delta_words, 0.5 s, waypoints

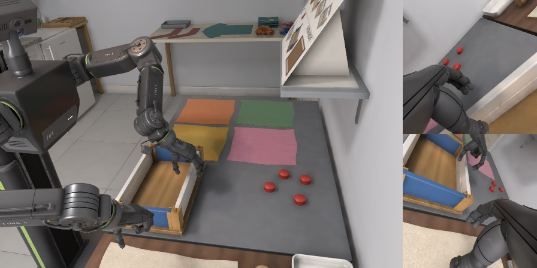R -202 586 520, 1 100 0, 68 0 74, 58, tips 12 4 105, 20 74 106, 6 74 105, -8 34 55, -18 33 50. L -87 620 790, 4 100 3, -98 4 19, 53, tips 12 -7 105, 20 -73 105, 6 -73 105, -8 -34 55, -18 -33 50. Base. Camera 713, -4 52 85, 100 7 0

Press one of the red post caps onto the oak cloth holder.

R away 1 tipaway 0 close 1t500501500i500499500m499499500l500500500 L right 16 up 29 away 184 cw 31 tipleft 3 open 3t500502500i500499500m500499500l500500500
